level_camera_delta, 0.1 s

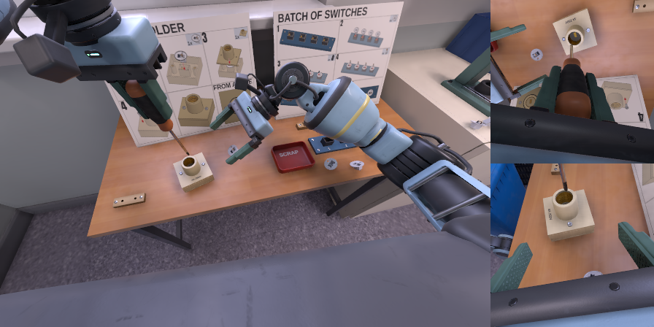R -58 332 281, -75 59 -29, -42 -9 90, 108. L -157 194 235, 9 99 7, -99 8 11, 29. Camera 426, 0 84 54, 100 0 0

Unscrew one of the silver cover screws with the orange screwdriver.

R492516497492495499502 L492497493496532508471
